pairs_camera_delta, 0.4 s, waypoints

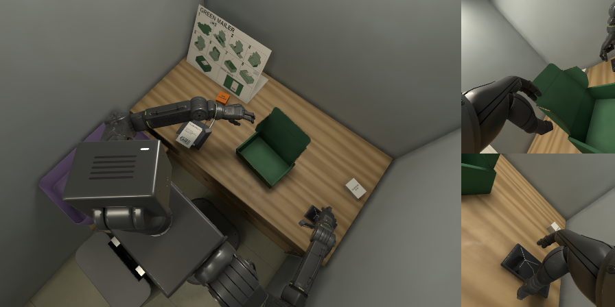R 373 274 1107, 0 32 95, 64 -73 25, 81, tips 13 -10 103, 20 86 105, 5 89 105, -9 34 55, -18 33 50. L 59 -126 1050, 53 25 81, -85 18 50, 50, tips 12 -8 105, 20 -70 105, 5 -71 106, -8 -33 56, -18 -33 50. Base. Camera 1223, 1 -32 -95

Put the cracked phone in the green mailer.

R: position x=+27 y=+5 z=-1 rotation rx=+0.0 ry=+0.1 rz=+0.4 thumb thumb_x=+0 thumb_y=+0 thumb_z=+0 index index_x=+0 index_y=+3 index_z=-2 middle middle_x=+0 middle_y=+0 middle_z=+1 ring ring_x=+0 ring_y=+0 ring_z=+0 little little_x=+0 little_y=+0 little_z=+0 | L: position x=+0 y=+0 z=+0 grip=-1 thumb thumb_x=+0 thumb_y=+0 thumb_z=+0 index index_x=+0 index_y=+0 index_z=+0 middle middle_x=+0 middle_y=+0 middle_z=+0 ring ring_x=+0 ring_y=-1 ring_z=+0 little little_x=+0 little_y=+0 little_z=+0 | base forward=+0 left=+0 turn_left=+0.0
